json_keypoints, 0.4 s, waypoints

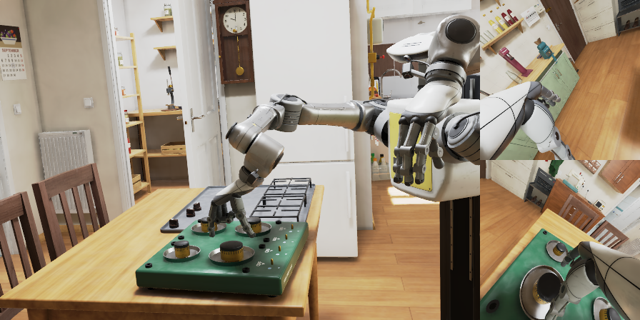R 713 100 127, -1 1 -100, 80 -60 -1, 65, tips 9 -6 133, 16 103 136, 6 47 80, -11 43 71. L 472 571 351, 0 -1 -100, -85 -53 1, 104, tips 9 10 133, 25 -112 135, 6 -113 135, -11 -113 131. Base. Camera 959 1299 539, -23 -96 -18, -97 25 -8
{"right": {"points": [713.3, 97.9, 247.2, 678.7, 125.2, 127.8, 746.6, 74.2, 126.7], "thumb": [9.4, -5.9, 133.2], "index": [16.4, 103.2, 135.6], "middle": [6.4, 47.4, 80.0], "ring": [-11.0, 43.5, 71.3]}, "left": {"points": [472.7, 571.7, 471.3, 419.8, 538.3, 351.6, 525.0, 603.4, 350.9], "thumb": [8.8, 9.9, 133.1], "index": [24.9, -112.5, 134.8], "middle": [6.5, -112.6, 135.3], "ring": [-11.4, -113.2, 131.3]}, "base": [0.0, 0.0, 0.000]}

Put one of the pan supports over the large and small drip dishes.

{"right": {"points": [678.7, 44.8, 273.0, 652.4, 68.9, 153.5, 703.1, 23.2, 152.6], "thumb": [10.6, 4.4, 134.3], "index": [16.3, 87.3, 135.5], "middle": [7.1, 47.2, 80.0], "ring": [-11.0, 43.5, 70.7]}, "left": {"points": [472.3, 571.3, 471.6, 419.4, 538.2, 351.9, 524.6, 603.3, 351.3]}, "base": [0.0, 0.1, 0.000]}
